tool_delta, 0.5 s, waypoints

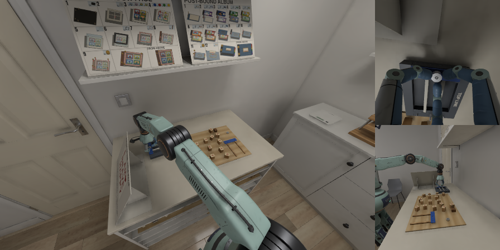R -262 690 557, -1 100 -1, 0 1 100, 23, tips 0 -20 132, 17 10 132, -17 9 133. Base. Camera 722, 0 65 76, 100 0 0

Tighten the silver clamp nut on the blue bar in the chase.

R502500500500500374501t500500500i500500501m501500500 B500500500
